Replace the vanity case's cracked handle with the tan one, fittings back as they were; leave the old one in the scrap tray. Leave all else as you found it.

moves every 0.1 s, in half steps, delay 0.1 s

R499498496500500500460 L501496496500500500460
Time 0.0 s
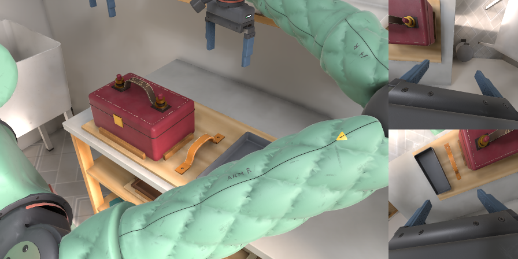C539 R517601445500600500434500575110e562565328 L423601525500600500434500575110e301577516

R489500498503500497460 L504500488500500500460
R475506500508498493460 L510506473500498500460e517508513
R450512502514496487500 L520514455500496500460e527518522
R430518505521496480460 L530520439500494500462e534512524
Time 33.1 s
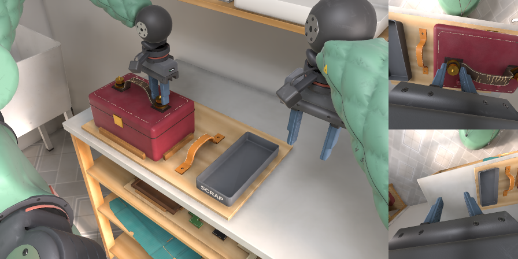C539 R546602361500600500423500564050e556599247 L473637451500600500436500577032e370553519

L497498499500620500500
L498496501500616500500e515548524
L496498501500618500500
L497498499500616500500e516544522
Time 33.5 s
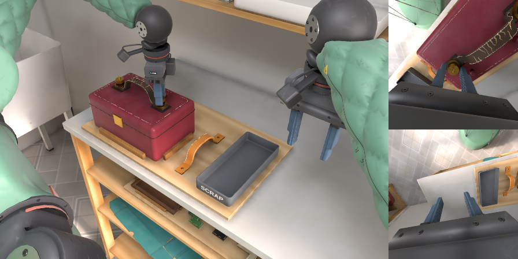C539 R546602360500600500423500564050e556599246 L473637451500600500519500598032e372563525

L497500499500616500500
L497498499500616500500e517542518
L496498501500616500500
L496496501500612500500e515538514
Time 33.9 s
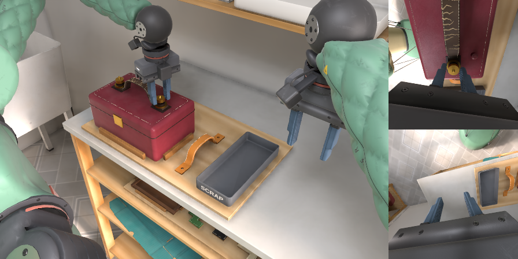C539 R546602360500600500423500564050e556599246 L473637451500600500587500549032e374572529

L498500501500612500500
L497498499500610500500e517538513
L497498499500612500500
L498498501500614500500e513538513
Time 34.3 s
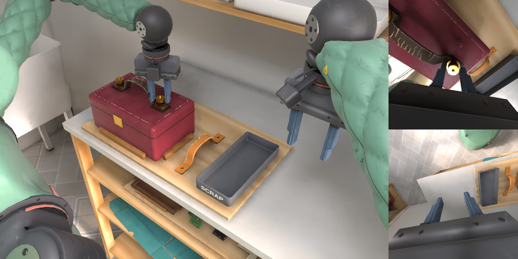C539 R546602360500600500423500564050e556599246 L473637451500600500595500469032e377580532

L496500501500610500500
L496498499500612500500e514536510
L497498499500612500500
L497498499500614500500e516538509
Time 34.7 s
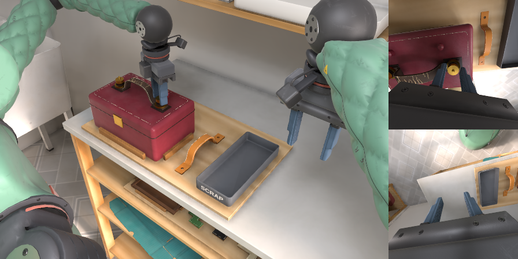C539 R546602360500600500423500564050e556599246 L473637451500600500542500409032e379587534

L498498501500614500500
L498496501500598500468e511530507
L497498499500556500500
L496498499500520500500
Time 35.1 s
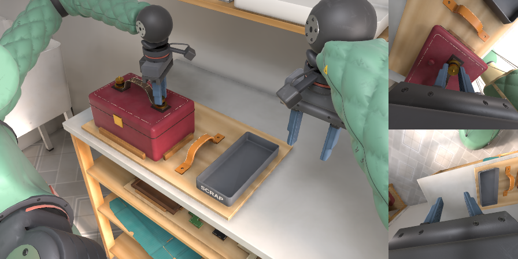C539 R546602360500600500423500564050e556599246 L473637451500600500469500405025e381594536

hold
hold
hold
L496498499500452500500
L496498499499406498500e494480496
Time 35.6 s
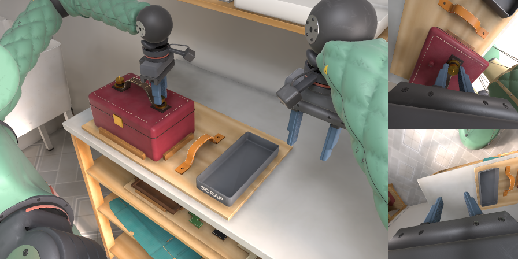C539 R546602360500600500423500564050e556599246 L473637451500600500465500406025e381595536

L496498499499386498500e491468493
L496498499500388500500
L496498499500384500500e495468491
L496498499498384501500
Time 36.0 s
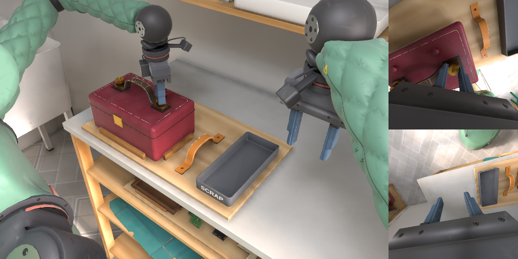C539 R546602360500600500423500564050e556599246 L473637451500600500537500407025e379589535

L496498499498386501500e496468489
L497498499500384500500
L497498497500384500500e498466488
L497498497500388500500
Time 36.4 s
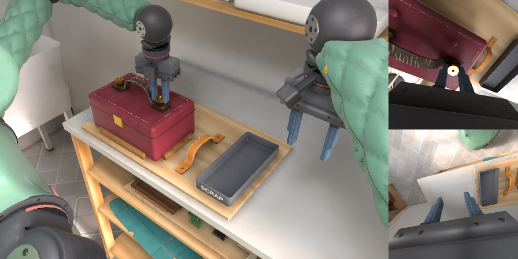C539 R546602360500600500423500564050e556599246 L473637451500600500594500466025e377581532

L497498497500386500500e496466489
L497498499499388498500e495466487
L497498499499384498500e495462485
L497498499499382498500
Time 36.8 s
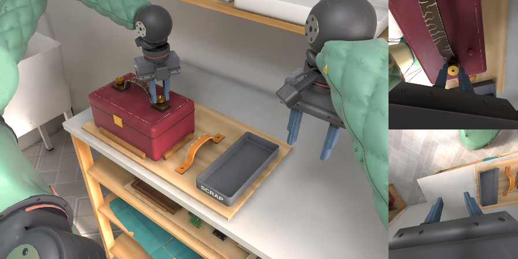C539 R546602360500600500423500564050e556599246 L473637451500600501589500546025e375573530

L497498499499382498500e496462482
L499498498499382498500
L499498498500380500500e498456477
L499498498500384500500
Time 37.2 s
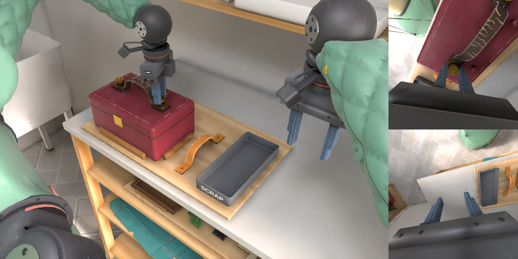C539 R546602360500600500423500564050e556599246 L472637451500600500521500598025e373565526

L499498498499382498500e497454473
L497498499499382498500
L498498501502380499500e500452470
L498498501500380500500e501450466
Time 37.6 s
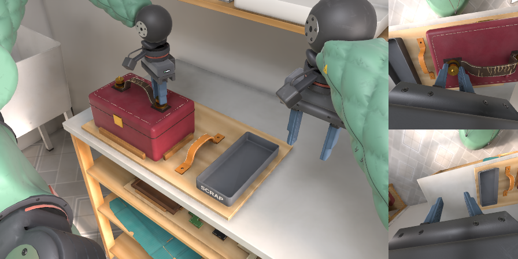C539 R546602360500600500423500564050e556599246 L472637451500600500440500580025e371554520

L498498501500382500500
L498498501502384499500e503446461
L498498501502406499510
L498498501500450500507
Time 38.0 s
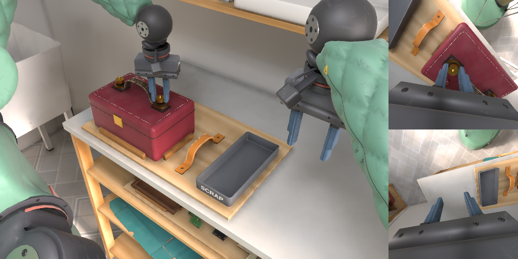C539 R546602360500600500423500564050e556599246 L473637451500600500400500504025e369543512

hold
hold
L496498499501522497500
L495496498501568497500e510532524
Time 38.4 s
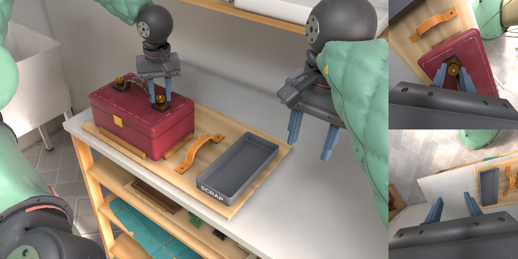C539 R546602361500600500423500564050e556599247 L473637451499600500402499482032e369540510

L497498499500604500500
L498498501501616502500e517558543
L499500503500616500500e516554535
L496498501500618500500
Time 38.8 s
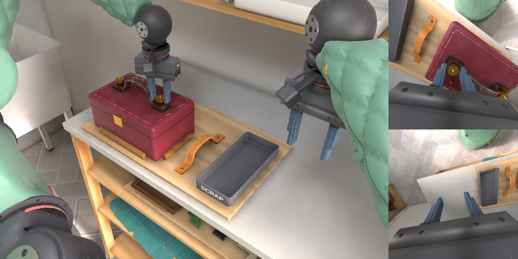C539 R546602360500600500423500564050e556599247 L473637451500600500411500545032e370549517

L496498499500616500500e516554533
L497498499500618500500
L497498499500618500500e517548526
L496498501500618500500
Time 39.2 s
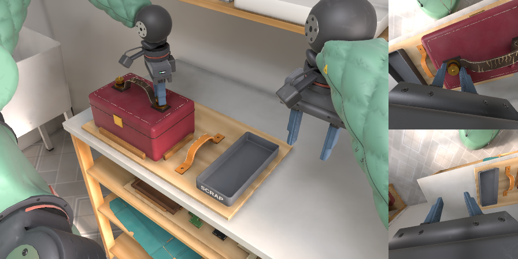C539 R546602360500600500423500564050e556599246 L473637451500600500478500598032e372560523

L498498501500616500500e516546522
L498498501500616500500
L497498499500618500500e519542517
L496498499500614500500
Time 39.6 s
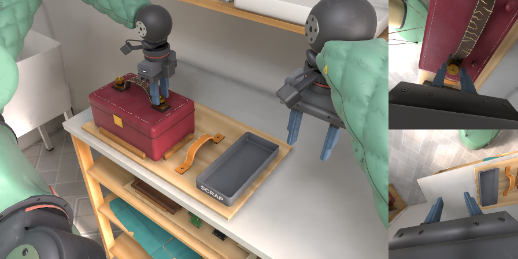C539 R546602360500600500423500564050e556599246 L473637451500600500560500580032e374570528

L496498499500614500500e514542516
L498500501500612500500
L498498501500612500500e517540513
L497498499500610500500
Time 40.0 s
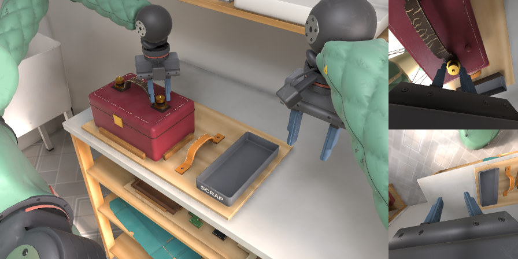C539 R546602360500600500423500564050e556599246 L473637451500600500600500508032e376578531

L496498499502612499500e514534510
L497498499500614500500
L498496501500610500500e514536510
L498498501500610500500
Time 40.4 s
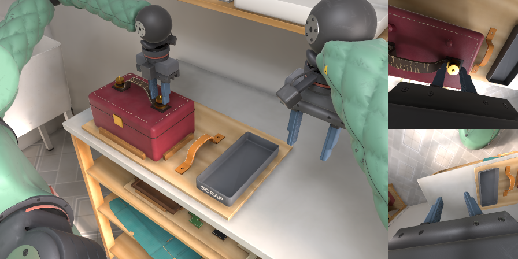C539 R546602360500600500423500564050e556599246 L473637451500600500573500431032e378585534

L496498499500612500500e514538510
L496500499500614500500e513536508
L498498501500612500468
L498498501500576500500
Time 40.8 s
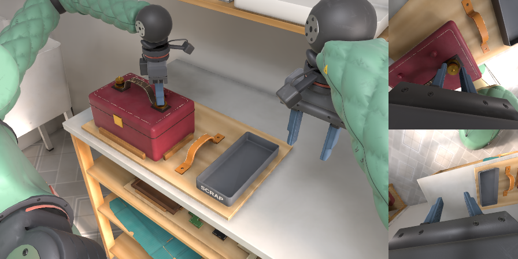C539 R546602360500600500423500564050e556599246 L473637451500600500500500400032e380592535

L498498501500530500500
hold
L496498499500496500500
L496498499500462500500e497488499
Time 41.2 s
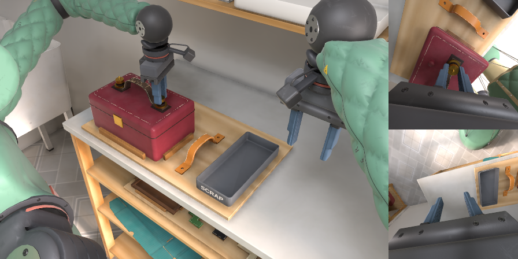C539 R546602360500600500423500564050e556599246 L473637451500600500466500406023e382596536

L496498499499418498500
L496498499500392500500e494470494
L496498499500386500500
L497498499500384500500e495466491
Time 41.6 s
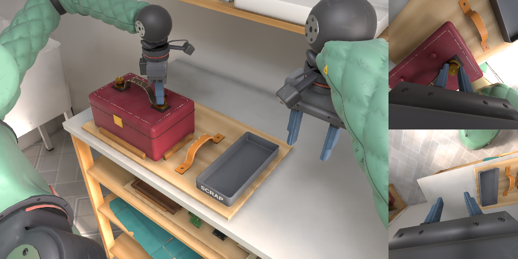C539 R546602360500600500423500564050e556599246 L473637451500600500514500401023e380591535

L497498499500384500500
L497498499500386500500e495468491
L497498499500386500500
L497498499500386500500e494466489
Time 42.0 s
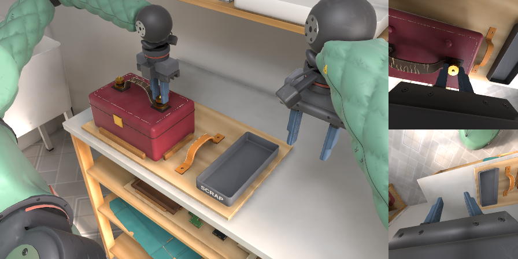C539 R546602360500600500423500564050e556599246 L473637451500600500584500446023e378584533

L497498499499386498500
L497498499499384498500e494466487
L497498499500384500500
L497498499500384500500e495464487
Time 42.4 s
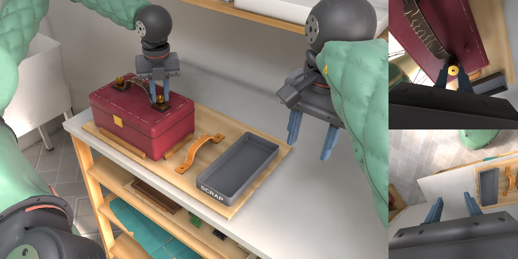C539 R546602360500600500423500564050e556599246 L473637451500600500596500526023e375576531

L497498499499386498500
L497498499499388498500e496462482
L497498499499386498500
L497498499500384500500e497458480
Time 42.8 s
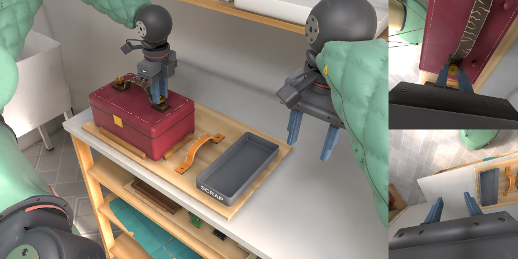C539 R546602360500600500423500564050e556599246 L473637451500600500545500589023e373567527

L497498499500386500500
L497498499500388500500e498458477
L497498499500384500500
L497498499500382500500e500454470
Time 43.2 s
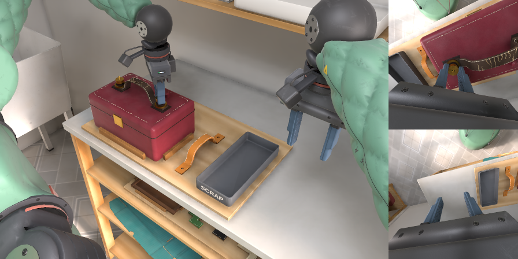C539 R546602360500600500423500564050e556599246 L473637451500600500462500592023e371558522

L497498499500382500500
L497498499502382499500e501448466
L497496499500380500500e501444460
L497494499500378500500
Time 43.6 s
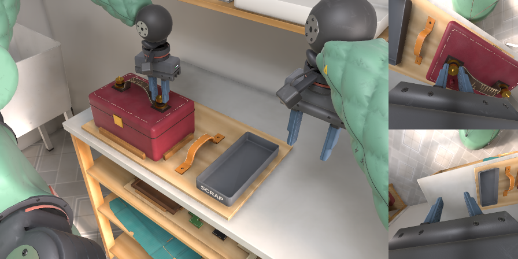C539 R546602360500600500423500564050e556599246 L473637451500600500405500530023e370547515

L498492501502378499500e502440451
L498492501502384499500e504440450
L496492499499426498500e505462466
L496496499499470498500e506486487
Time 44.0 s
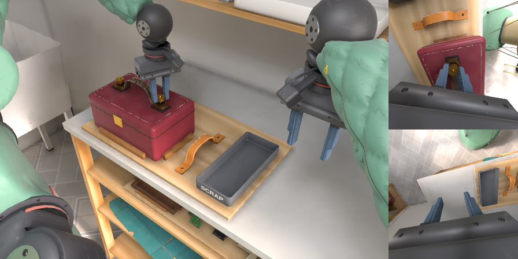C539 R546602360500600500423500564050e556599247 L473636451499600500416500446023e368534505

hold
hold
L498478501
L498462501500504500500
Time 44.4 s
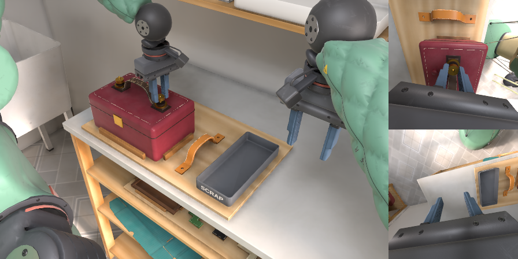C539 R546602360500600500423500564050e556599247 L473636451500600500424500435023e368532503

L501468502500520500500
L506482504500540500500
L514492510500564500500e524538532
L517496513500586500500e529548541
